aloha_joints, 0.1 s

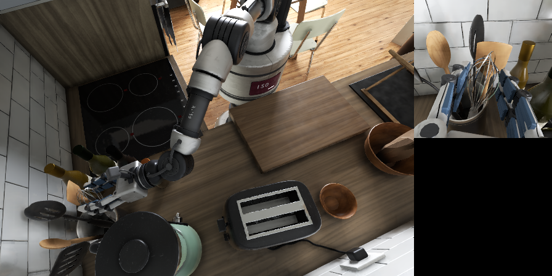R joints 47 70 49 -91 48 -54, 438 -718 254, -13 -94 -31, -95 21 -21, 52. Torso joints 197. Camera 670 -448 801, -45 13 -89, 38 92 -6
[0.822, 1.216, 0.856, -1.593, 0.830, -0.946, 0.43, 0.197]

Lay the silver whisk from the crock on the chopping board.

[0.825, 1.140, 0.901, -1.564, 0.827, -0.988, 0.32, 0.197]
